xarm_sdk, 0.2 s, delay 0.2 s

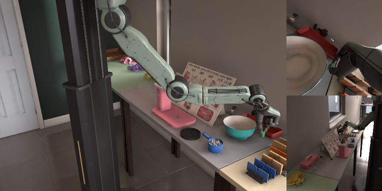R 684 347 871, 0 0 -100, 48 88 1, 7, tips 19 37 148, 21 72 149, 8 52 77, -13 50 69. Base. Camera 768 -915 1549, -49 78 -39, 86 51 -3
arm.set_servo_cartesian([684.5, 347.1, 871.3, 179.6, 0.1, 151.3])
arm.set_gripper_position(49)
arm.move_thumb(19.0, 36.7, 148.3)
arm.move_index(21.2, 72.4, 149.3)
arm.move_middle(8.5, 52.3, 76.6)
arm.move_ring(-13.4, 50.2, 68.6)
base.move(0.0, 0.0, 0.0)

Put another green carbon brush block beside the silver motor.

arm.set_servo_cartesian([670.2, 341.1, 964.1, 180.0, -0.3, 151.7])
arm.set_gripper_position(0)
arm.move_thumb(20.4, 52.9, 143.3)
arm.move_index(23.2, 58.4, 145.3)
arm.move_middle(8.5, 54.4, 76.0)
arm.move_ring(-13.4, 52.1, 66.9)
base.move(0.3, 0.0, 0.0)
